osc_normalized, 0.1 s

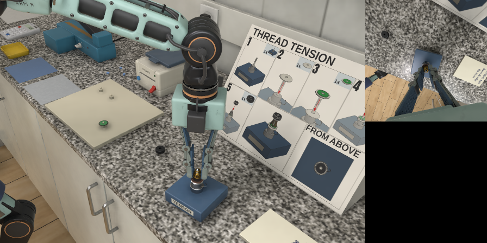R 665 -213 94, 0 0 -100, 95 -31 0, 16. Base. Camera 551 -778 621, 12 81 -58, 99 -15 0

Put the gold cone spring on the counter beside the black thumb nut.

[-0.002, 0.003, 0.072, 0.000, 0.000, 0.000, 0.81, 0.000, 0.000, 0.000]
